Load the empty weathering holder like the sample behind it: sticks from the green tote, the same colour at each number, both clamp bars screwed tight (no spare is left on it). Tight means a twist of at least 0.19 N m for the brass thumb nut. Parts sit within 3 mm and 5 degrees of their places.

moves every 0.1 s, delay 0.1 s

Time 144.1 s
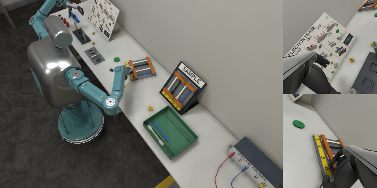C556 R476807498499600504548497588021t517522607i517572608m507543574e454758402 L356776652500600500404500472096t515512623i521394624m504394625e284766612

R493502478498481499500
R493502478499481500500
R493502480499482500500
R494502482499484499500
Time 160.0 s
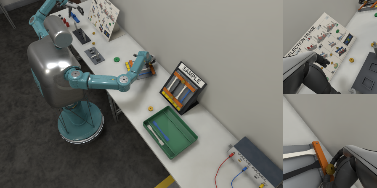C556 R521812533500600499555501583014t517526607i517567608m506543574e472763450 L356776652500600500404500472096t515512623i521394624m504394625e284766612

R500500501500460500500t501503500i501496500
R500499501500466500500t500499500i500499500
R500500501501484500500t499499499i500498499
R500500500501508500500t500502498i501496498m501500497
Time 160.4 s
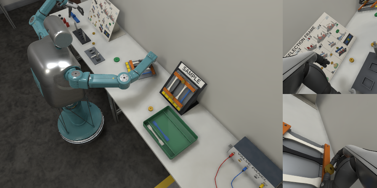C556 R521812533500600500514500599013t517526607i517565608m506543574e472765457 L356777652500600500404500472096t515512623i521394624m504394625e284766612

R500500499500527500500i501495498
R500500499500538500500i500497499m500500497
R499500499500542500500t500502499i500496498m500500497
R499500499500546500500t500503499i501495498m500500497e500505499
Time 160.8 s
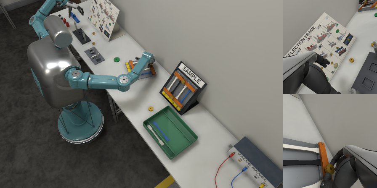C556 R520812533500600499558500581011t517528606i518564607m506543570e472763450 L356776652500600500404500472096t515512623i521394624m504394625e284766612

R500500500500550500500m500500497
R500500500501555500500t500505499i501493498m500500497
R499499500500557499500m500500497
R500500500500558499500m500500497
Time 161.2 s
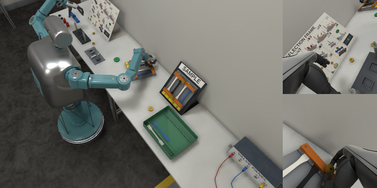C556 R520812533500600500598500519010t517528606i518564607m506543566e472766458 L356776652500600500404500472096t515512623i521394624m504394625e284766612

R500500500499558500500i501494498e491495555
R499500500499551500500t501502499i501498499m500501500
R500500500499539500500t501500500i500501500m500500502
R500500500500515500500t500499500
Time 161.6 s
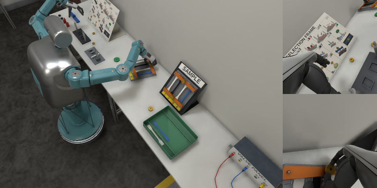C556 R520812533500600500587500451011t517528607i518564608m506544565e468765478 L356776652500600500404500472096t515512623i521394624m504394625e284766612

R501500500499490500500t500498500i499502499
R501501499499468501500t500497500i500502499e511499466
R501501499499452501500t500496499i500504500
R500501499500444501500t500496499
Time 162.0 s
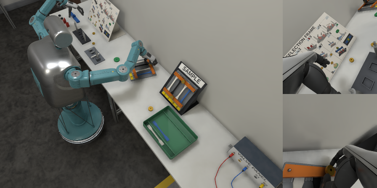C556 R520812533501600500599499486016t517525607i518567607m506543567e471764467 L356777652500600500404500472096t515512623i521394624m504394625e284766612

R500501500500442501500t500497499
R500501500500444501500t500499500i499502500m500500503e502499462
R500500501500447501500t500501500m500500505
R500500500501450501500t500504500i500495500m500500507e500496485
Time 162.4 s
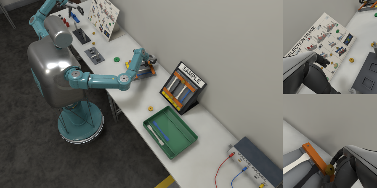C556 R520812533501600499580500560019t517522606i517570607m506543569e472765451 L356776652500600500404500472096t515512623i521394624m504394625e284766612

R501500500501453501500t501505500i501495500
R502499500501455501500t501505500
R501500502501460501500i500501500
R500500502501466500500t500502500i500501500
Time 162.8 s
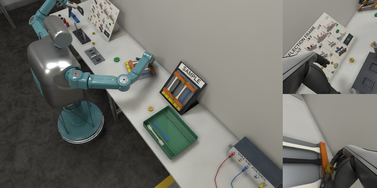C556 R521812533500600499528501596012t518527607i518566608m506543574e472765454 L356776652500600500404500472096t515512623i521394624m504394625e284766612

R500499501500486500500t499498500i500499500
R500500500500510500500t499501499i500496499m500500499
R500500499500529500500t500504498i501493498m500500497
R499500499500539500500t500505498
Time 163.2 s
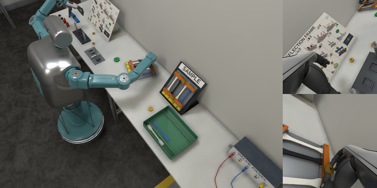C556 R521812533500600500533500594012t517527606i518564607m506543573e472765453 L356776652500600500404500472096t515512623i521394624m504394625e284766612

R499500499500544500500t501506498i501493498m500500497e500500488
R499500499500548500500m500500497e499507500
R500500499500552499500m500500497
R500500500500555499500m500500497
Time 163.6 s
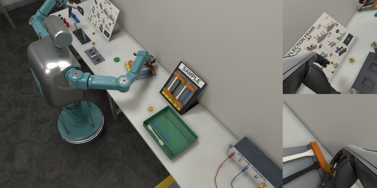C556 R520812533499600500585501553010t517529606i518563607m506543569e472767452 L356776652500600500404500472096t515512623i521394624m504394625e284766612

R499500500500557499500m500500497
R499500500500558500500t500504498m500500497e495499547
R500500500499558500500t501503499i501496499e491493555
R500499500499549500500t500501499i500498499m500500501
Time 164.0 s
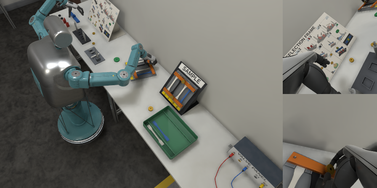C556 R520812533499600501599501484010t517529606i518563608m506543566e471767464 L356776652500600500404500472096t515512623i521394624m504394625e284766612

R500499500499535499500t500499500i500501500
R500500500499510500500
R501500500499485500500t500498500i500502500
R501501499499463501500t500497499i500502499
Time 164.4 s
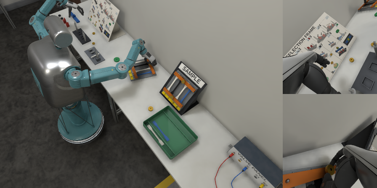C556 R520812533500600500588500452012t517527607i518565608m506543567e467765478 L356776652500600500404500472096t515512623i521394624m504394625e284766612

R501501499499450501500t500495500i499505499m500500501e512499451
R501501499500444501500i499504500m500500504
R500500500500442501500t500498500m500500505
R500500500500444500500t500501499m500500505
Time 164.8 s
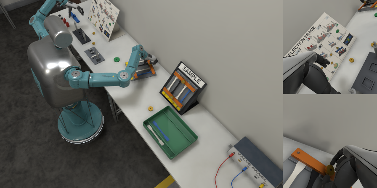C556 R520812533500600499595501531019t517522607i517570608m506543570e472766456 L356776652500600500404500472096t515512623i521394624m504394625e284766612

R500500501501447500500t500501500i500499500m500500504e501497475
R501500501501450501500t501505500i501495500
R501499501501453501500
R501499500501455501500t500504500i500495500
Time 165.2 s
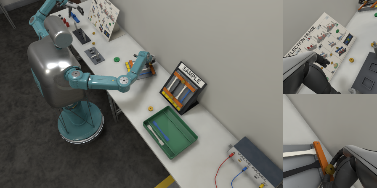C556 R520812533500600499551501586014t517526607i518566608m506543574e472766451 L356776652500600500404500472096t515512623i521394624m504394625e284766612

R501499501501461500500t500503500
R500500501501471500500i500500499
R499500501500493500500t500499499i501497499
R500500500500516500500t500502498i501495498m500500497
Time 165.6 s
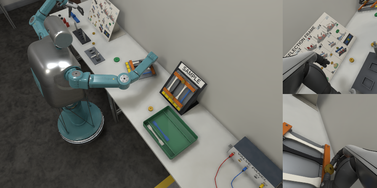C556 R520812533500600500515500599012t517527607i518565608m506543574e472767457 L356776652500600500404500472096t515512623i521394624m504394625e284766612

R500500499500533500500t500503498i501494498e501494478
R500501498500541500500i500496499m500500497
R499500499500545500500i500496498m500500497
R499500499500548500500t501503499i501495498m500500497
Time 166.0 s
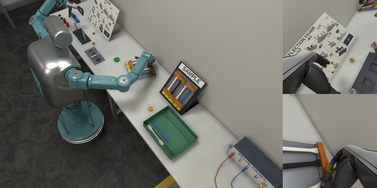C556 R520812533500600500564501577010t517528606i518564608m506543571e472764450 L356776652500600500404500472096t515512623i521394624m504394625e284766612

R500500500500550500500m500500497
R500500500500553499500m500500497
R499500500500556499500t500503498m500500497
R500500501500557499500m500500497
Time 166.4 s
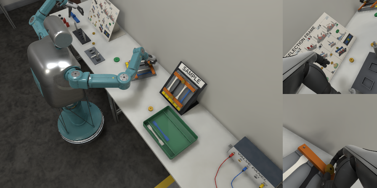C556 R520812532500600500599500512010t518528606i518564607m507543567e472765459 L356776652500600500404500472096t515512623i521394624m504394625e284766612

R500499501499554500500
R500499500499544500500t500502498m500501498
R500500500499531500500i500496498m500501498
R500500500499516500500
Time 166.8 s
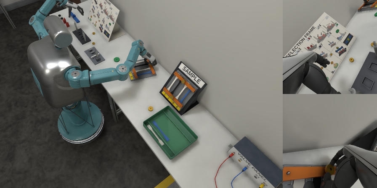C556 R520812533500600500588500452011t517528606i518564607m507544564e468765477 L356776652500600500404500472096t515512623i521394624m504394625e284766612

Rm500501499
hold
hold
R500500500500500500500
hold
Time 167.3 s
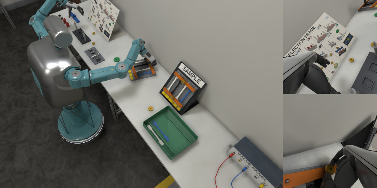C556 R520812533501600500585499448011t517528606i518564607m507545563e467765479 L356776652500600500404500472096t515512623i521394624m504394625e284766612

hold
hold
R501500500500503501500t501502500
R501500500500504502500t500501500i500499500
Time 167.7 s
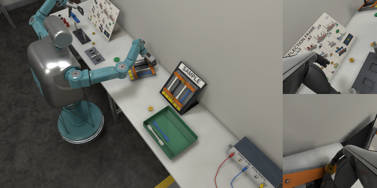C556 R520812533501600500584499446011t517528606i518564607m507545563e467765479 L356776652500600500404500472096t515512623i521394624m504394625e284766612

R501499500500493502500t500499500i500501500
R501500500500477501500i500501500
R501501500500461501500t500498500i500502499
R501501500500449501500t500497500i500503500e512501449
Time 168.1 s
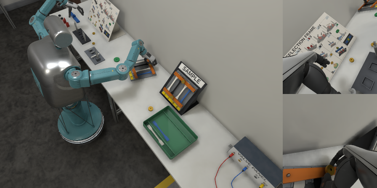C556 R520812533501600500593499464013t517527607i518565608m507545563e468765475 L356776652500600500404500472096t515512623i521394624m504394625e284766612

R501500499500443501500t499496501i499504500
R501500499500442501500t499496500
R500500500500444501500t499499499m500499502
R500500501500446501500t500502499i500499500m500499511e500496477
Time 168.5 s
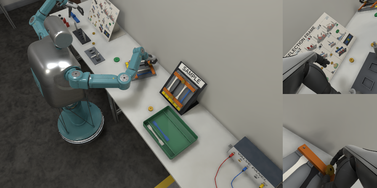C556 R520812533500600499587500550020t516522607i517569608m507545563e472766453 L356776652500600500404500472096t515512623i521394624m504394625e284766612

R501500501501450501500t501505499i501495500
R501499501501453501500t501505500
R501500500501456500500t501504500i501496500
R501499501501462500500i500498500
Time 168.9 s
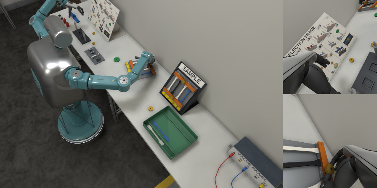C556 R521812533500600499535501594012t517527606i518565608m507544574e472766453 L356776652500600500404500472096t515512623i521394624m504394625e284766612

R500500501501473500500t500499499
R500500501500496500500t499501499i500496498m500500498
R500500500500518500500t499504498i501494497m500500497e501496486
R500499498500534500500m500500497
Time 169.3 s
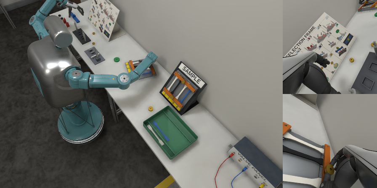C556 R521812533500600500526500597012t517527606i518563607m507544572e472766454 L356776652500600500404500472096t515512623i521394624m504394625e284766612

R499500499500541500500t500506498i501494498m500500497
R499500499500545500500i501493498m500500497
R500499499501547500500m500500497
R500499500501549500500t501505498m500500497
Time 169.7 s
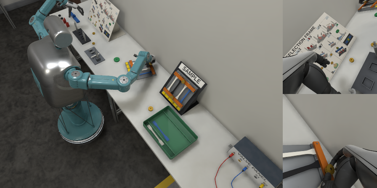C556 R520812533500600499572501570010t517529606i518564608m507544569e472764450 L356776652500600500404500472096t515512623i521394624m504394625e284766612

R500500500500553499500
R500500500500557499500t501504498i501494498m500500497
R500500500500558500500t501503498i501495498m500500497
R500499501499556500500t500502499i500497499m500500498
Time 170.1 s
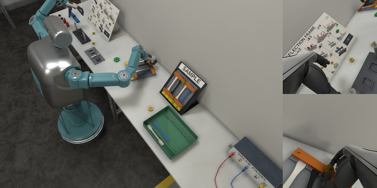C556 R520812533500600501600500490010t517528607i518563608m507544565e471765465 L356776652500600500404500472096t515512623i521394624m504394625e284766612

R500499501499546500500t500501500i500499500m500500501
R500500500499530500500t500499500i500501500m500500502
R500500500499505500500i500501499m500500502
R501500500500481500500t500498500i500502499e508498481
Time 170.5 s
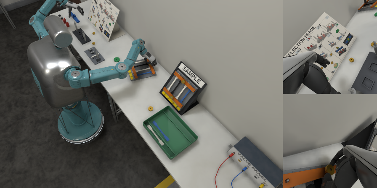C556 R520812533500600500585500448012t516528607i517565608m507544566e467765478 L356776652500600500404500472096t515512623i521394624m504394625e284766612

R501501499500460501500t500497500i500502499
R501501499500448501500t500495500i500505500m500500502
R500501499500443501500t500495499i499504500m500500505e508500449
R500500500500442501500t500498499m500500506
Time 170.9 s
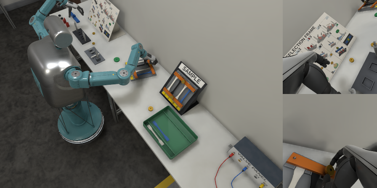C556 R520812533500600500600500504018t516523607i517569608m507544567e471765465 L356776652500600500404500472096t515512623i521394624m504394625e284766612

R500500501500445501500t500501499m500500505
R501500501501449501500i500499500m500500504e500498479
R501500501501452501500t501505500i501495500
R501499501501454500500t501505500
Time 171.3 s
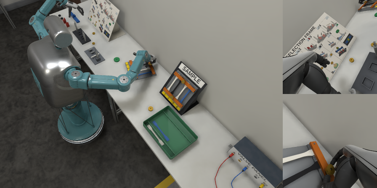C556 R520812533500600499563501578017t517524606i517569608m507544574e472764450 L356776652500600500404500472096t515512623i521394624m504394625e284766612

R501500501501457500500i501495500
R501500501501462501500
R500500501501473500500t500498500i500499500
R499500500500496500500t499500499i500497498m500500498
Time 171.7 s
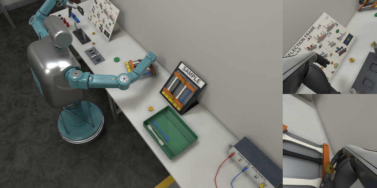C556 R521812533500600500515500599013t518526607i518565608m507544574e472766457 L356776652500600500404500472096t515512623i521394624m504394625e284766612

R500500499500518500500t500503498i501495497m500500497e501496484
R500500499500534500500t500505498i501495497m500500497
R500500499500541500500t501506498i501494498m500500497
R499499499500546499500m500500497e499506494
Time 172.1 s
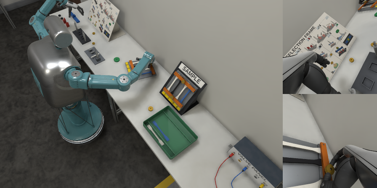C556 R520812533500600499552501585011t517528606i518564607m507544571e472764450 L356776652500600500404500472096t515512623i521394624m504394625e284766612

R500499499500550499500i501493499m500500497
R500500500501553500500t500504499i501493498m500500497
R500500500500555500500m500500497
R500500500500558499500
